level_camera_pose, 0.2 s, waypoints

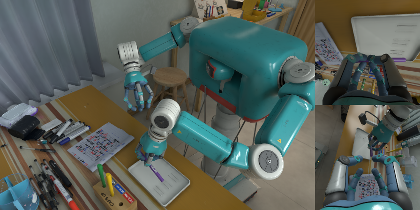R -58 494 625, 24 65 -72, -95 1 -30, 34, tips 0 -24 123, 24 0 123, 0 24 123, -24 0 123. L -35 603 481, -27 96 6, 96 28 -6, 8, tips 0 9 121, 10 0 122, 0 -13 122, -13 0 122. Base. Camera 680, 0 61 79, 100 0 0
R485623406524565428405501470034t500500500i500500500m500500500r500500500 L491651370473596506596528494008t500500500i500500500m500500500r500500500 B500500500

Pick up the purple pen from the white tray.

R485624406524566428405502470034m500501500 L491643380441580515580560493000t500474478i463500462m500539462r539500461
